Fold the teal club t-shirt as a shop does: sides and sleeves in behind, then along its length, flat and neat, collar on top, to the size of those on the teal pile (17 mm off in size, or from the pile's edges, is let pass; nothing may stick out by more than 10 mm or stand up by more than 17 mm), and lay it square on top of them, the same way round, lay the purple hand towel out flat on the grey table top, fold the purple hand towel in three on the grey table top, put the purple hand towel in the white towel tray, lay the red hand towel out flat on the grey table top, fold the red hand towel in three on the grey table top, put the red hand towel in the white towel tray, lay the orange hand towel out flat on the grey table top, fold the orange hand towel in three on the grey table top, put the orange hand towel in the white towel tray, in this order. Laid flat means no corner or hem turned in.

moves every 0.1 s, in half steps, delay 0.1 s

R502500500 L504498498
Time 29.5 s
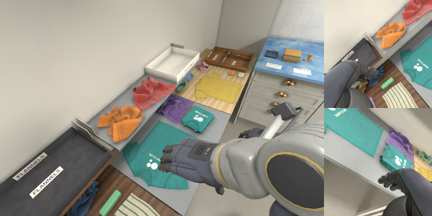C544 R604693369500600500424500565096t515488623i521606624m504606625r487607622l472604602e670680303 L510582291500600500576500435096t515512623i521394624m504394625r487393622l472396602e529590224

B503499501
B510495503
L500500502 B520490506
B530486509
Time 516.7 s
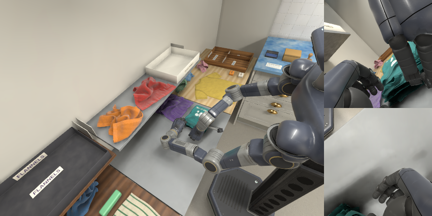C544 R542723414509573568453563439026t515526624i521567625m504567625r487568622l472570609e603669449 L519723432527577558453564439026t515473624i521433625m504433625r488432622l473430609e549682344

R488486480490500508500 L490486480490500508500
R490478480488500510500 L490478480488500510500
R490472480488500510500 L490470480488500510500
R488466480488500510500 L490464480488500510500
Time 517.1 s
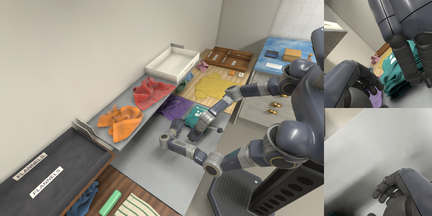C544 R539719410505578562449556434026t515526624i521567625m504567625r487568622l472570609e603669449 L517719428522582552449555434026t515473624i521433625m504433625r488432622l473430609e549683340

R490468482488498508500 L490466480490500508500
R496482490 L494480488494500504500
R500494496
hold
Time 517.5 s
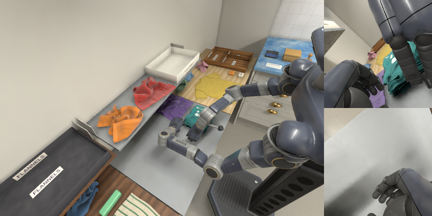C544 R538715407502581558448550431026t515526624i521567625m504567625r487568622l472570609e603668450 L515715425519586548448550431026t515473624i521433625m504433625r488432622l473430609e548683338

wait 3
R504500502 L504498502
L506498502
hold
hold
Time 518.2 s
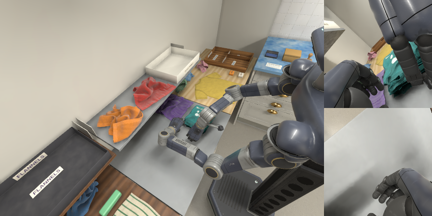C544 R538715407502581558448550431026t515526624i521567625m504567625r487568622l472570609e603668450 L515715425519586548448550431026t515473624i521433625m504433625r488432622l473430609e549683338

R520474522490512504500m500501500r500501500l500501500e526500528 L504482498496494500500t500501500i500499500r500499500
R538450548482522508500t500499500i500501500 L508464496492486502500m500499500l500499500
R548442560478524508500 L512458498490484502500
R550444560478524508500t500499500i500501500m500501500r500501500l500501500 L514460498490484500500t500502500i500499500r500499500l500499500
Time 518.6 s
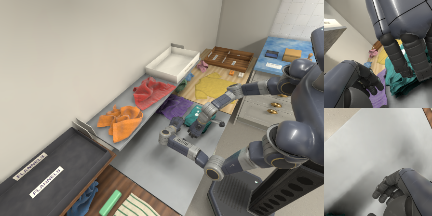C544 R543709414504586550439542433027t515526624i521568625m504568625r487568622l472570609e613670457 L516710425515588546452547426027t515474624i521432625m504432625r487432622l473430609e551686336

R548450560478524508500t500499500 L512464496490484500500m500499500l500499500
R546456560478524506500t500499500i500501500m500501500r500501500l500501500 L510466494490484502500m500499500r500499500l500499500
R546460562480524506500 L510468494490484502500
R548466566480524506500t500499500i500501500m500501500r500501500l500501500e574516512 L508470496490484500500i500499500m500499500r500499500l500499500
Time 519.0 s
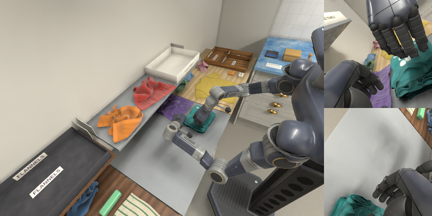C544 R553698427506594534425527439029t515525624i521569625m504569625r487569622l472571609e630675462 L518703424509591540461540417029t514475624i521431625m504431625r487431622l473429609e554688334

R550472568482522508500 L510474496492486500500
R550474568484520512500t500498500i500501500m500501500r500501500l500501500 L512474496494488500500t501501500i500499500m500499500r500499500l500499500
R552476568486518514500 L512474496494488498500l500499500
R552478570488516512500i500501500m500501500r500501500l500501500 L512476498494488498500t500502500i500499500m500499500r500499500l500499500e498498494
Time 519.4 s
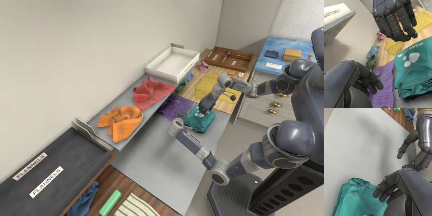C544 R564692442502598519414512450031t515524624i521570625m504570625r487570622l472572609e648680460 L520697423506593535471536411031t515476624i521430625m504430625r487430622l473428609e555689333

R552480570488516512500 L512478500494488498500l500499500
R554482572486516512500i500501500m500501500r500501500l500501500 L512478500494488498500i500499500m500499500r500499500l500499500
R554482574486516512500 L514478502494488498500
R554484576486518514500t501499500i500501500m500501500r500501500l500502500e544508478 L514480502494488498500t500501500i500499500m500499500r500499500l500499500
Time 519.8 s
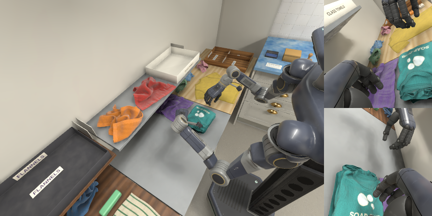C544 R576687460493599508408497462033t514523624i521571625m504571625r487572622l472573609e661684454 L522692423504595531481531407033t515477624i521429626m504429625r487429622l472427609e555689333

R556488576486518514500 L516482502496488500500
R558490578486518512500t500498500i500501500m500501500r500501500 L516484502496486500500t500501500i500499500m500499500r500499500l500499500
R558492580486516512500 L516484502494486498500l500499500
R554496576488516512500 L514486502494488498500
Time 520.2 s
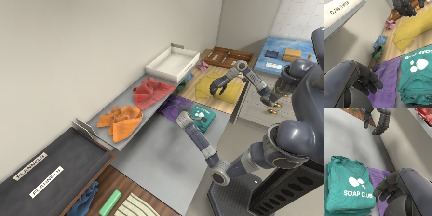C544 R587685475484599499405484474035t515522624i521572625m504572625r487572622l472575609e668685449 L525689424502596528490528404035t515478624i521428626m504428625r487428622l472426609e556689333

R532498546494510508500 L508492502
R510498512
R500498498
hold
